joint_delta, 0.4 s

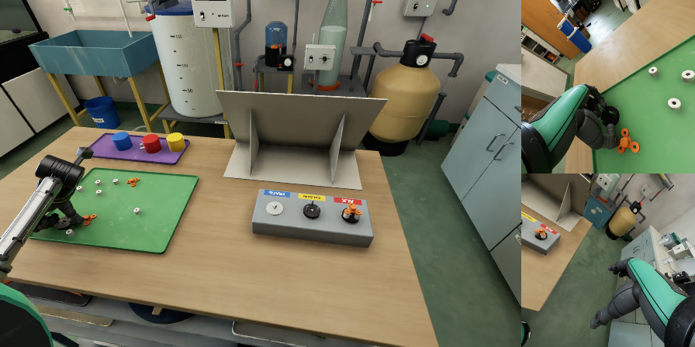R joints 36 112 -26 137 85 -54 44, 381 -321 257, -1 0 -100, 100 0 -1, 96, tips 15 -12 123, 21 106 124, 4 106 125, -13 107 122, -28 104 102. L joints -1 42 20 88 3 -96 84, 333 639 6, -1 1 -100, 27 -96 -1, 22, tips 17 -21 107, 17 -71 108, 6 -44 75, -10 -40 66, -22 -39 59. Torso joints 328. Base. Head 17 39. Camera 103 25 532, 71 23 -66, 30 -96 -1

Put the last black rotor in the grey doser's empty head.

R502501499500502501498500t500500500 L487512502542517475493485t501495498i501505498m500500496r500500496l501500497 B500500500
